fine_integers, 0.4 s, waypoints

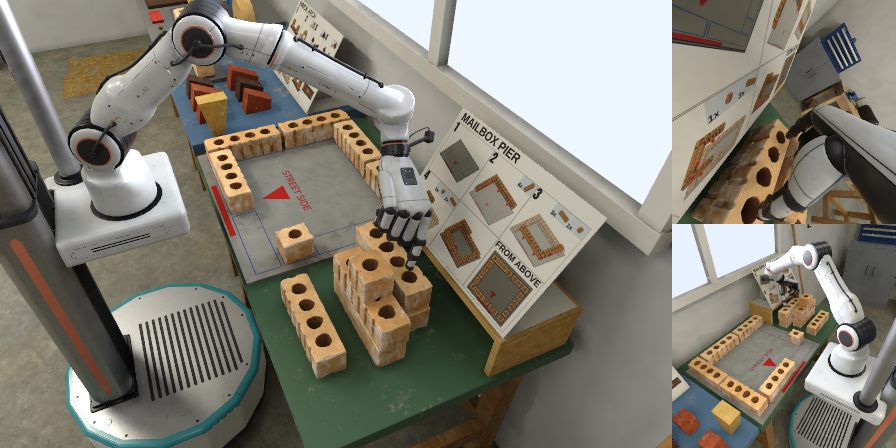R 601 -396 175, -28 0 -96, 1 -100 0, 88, tips 22 -8 176, 21 140 178, 9 62 105, -14 57 94, -30 55 85. Base. Camera 167 -1084 961, 29 68 -67, 92 -40 -1
60100,-39619,17508,-31085,-223,4485,8795,2166,-806,17630,2109,14035,17804,888,6203,10506,-1425,5688,9360,-3015,5513,8478,0,0,0

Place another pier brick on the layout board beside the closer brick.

60216,-39717,17165,-31152,-228,4433,8795,2168,-769,17636,2103,14030,17805,890,6186,10496,-1432,5679,9360,-2973,5513,8477,7,3,-1
